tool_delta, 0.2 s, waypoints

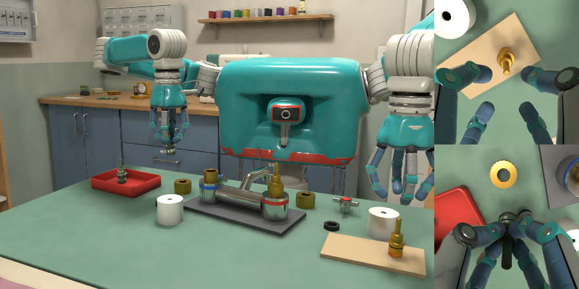R -112 195 908, 0 100 0, -12 0 -99, 11, tips 0 -11 123, 12 0 122, 0 14 123, -13 0 124. L 296 219 603, -1 100 -4, 97 0 -22, 40, tips 0 27 123, 27 0 123, 0 -27 123, -27 0 123. Base. Camera 338, 0 23 97, 100 0 0

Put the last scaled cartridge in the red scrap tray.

R454477508500500500489t500523485i472500479m499469477r533500475 L501499509500499499499t500500500i500500500m500500500r500500500 B500500500
